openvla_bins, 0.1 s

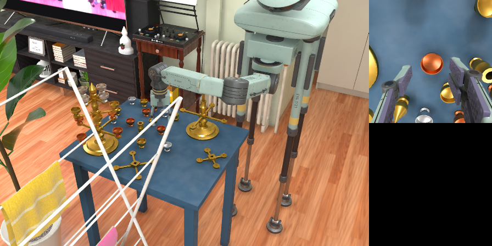R -107 -13 1759, 0 82 57, -100 3 -3, 57. Base. Camera 1044, 0 -83 -56

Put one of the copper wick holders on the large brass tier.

127 128 128 128 128 128 121 128 128 128
